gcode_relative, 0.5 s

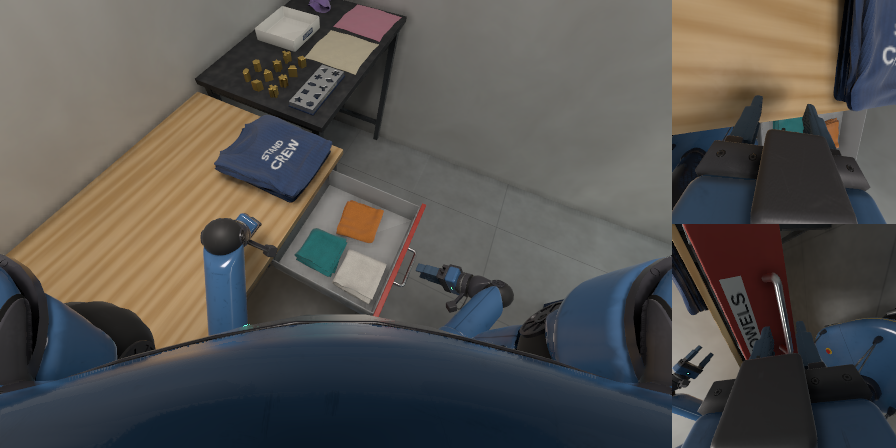R 349 -291 717, 45 70 -56, -25 -50 -83, 34. L 404 246 906, 46 11 -88, 74 -59 31, 59. Base. Head 0 63. Camera 93 0 1567, 46 0 -89, 0 -100 0

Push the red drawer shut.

T1 G91 G1 X2.3 Y5.4 Z-5.4
T2 G91 G1 X-5.2 Y109.6 Z1.7 A10.5 B1.6 C-0.7 S59.3
